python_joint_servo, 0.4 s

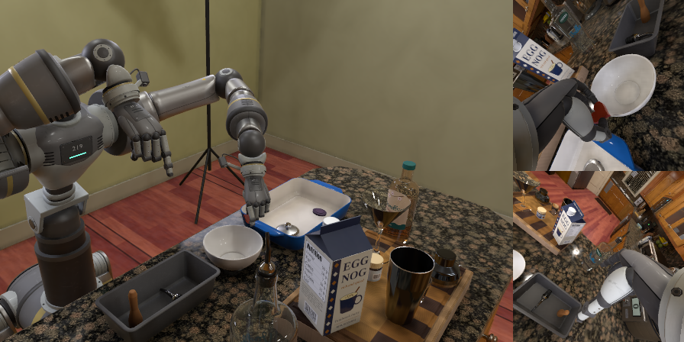R joints 137 32 -80 97 -96 97 -116, 600 -72 362, 0 0 -100, 100 0 0, 61, tips 13 -11 103, 13 89 104, 5 36 63, -9 34 55, -18 33 51. L joints -38 118 47 111 101 -38 0, 600 229 91, 0 1 -100, -74 67 1, 17, tips 14 -18 91, 14 -59 92, 5 -37 57, -8 -35 51, -18 -34 46. Torso joints 205. Camera 1203 -535 718, -55 71 -44, 78 62 3
right.servo_j([2.391, 0.560, -1.397, 1.697, -1.668, 1.687, -2.020])
right.gripper.move(0.061)
right.move_thumb(0.013, -0.011, 0.103)
right.move_index(0.013, 0.089, 0.104)
right.move_middle(0.005, 0.036, 0.063)
right.move_ring(-0.009, 0.034, 0.055)
right.move_little(-0.018, 0.033, 0.051)
left.servo_j([-0.666, 2.060, 0.829, 1.941, 1.755, -0.655, -0.003])
left.gripper.move(0.017)
left.move_thumb(0.014, -0.018, 0.091)
left.move_index(0.014, -0.059, 0.092)
left.move_middle(0.005, -0.037, 0.057)
left.move_ring(-0.008, -0.035, 0.051)
left.move_little(-0.018, -0.034, 0.046)
torso.move(0.205)

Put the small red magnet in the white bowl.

right.servo_j([2.391, 0.557, -1.397, 1.695, -1.669, 1.687, -2.020])
right.move_thumb(0.013, -0.010, 0.103)
right.move_little(-0.018, 0.032, 0.051)
left.servo_j([-0.726, 2.279, 0.775, 1.972, 1.467, -0.498, 0.451])
left.gripper.move(0.014)
left.move_thumb(0.014, -0.020, 0.090)
left.move_index(0.014, -0.055, 0.091)
left.move_ring(-0.008, -0.035, 0.050)
left.move_little(-0.017, -0.034, 0.046)
